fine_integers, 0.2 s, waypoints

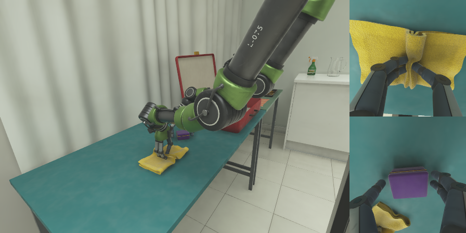R 628 -205 26, 0 0 -100, -69 -72 0, 96, tips 0 -57 146, 12 56 147, -12 56 147. L 576 27 21, 0 1 -100, -2 -100 -1, 5, tips 0 15 145, 12 -7 146, -12 -7 146. Base. Camera 85 604 473, 56 -76 -33, -82 -58 -4
62781,-20524,2554,29134,-11672,-34,9590,0,-5697,14595,1152,5617,14694,-1151,5589,14660,57561,2669,2149,-31358,241,-44,508,0,1539,14454,1151,-689,14556,-1151,-669,14580,0,0,0

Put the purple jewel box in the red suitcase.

62791,-20526,2534,29134,-11672,-36,9632,0,-5725,14591,1152,5655,14689,-1151,5572,14717,57477,2709,1835,-31358,256,-11,12,0,-1600,12594,1151,1658,13242,-1152,1767,13219,-5,-8,1
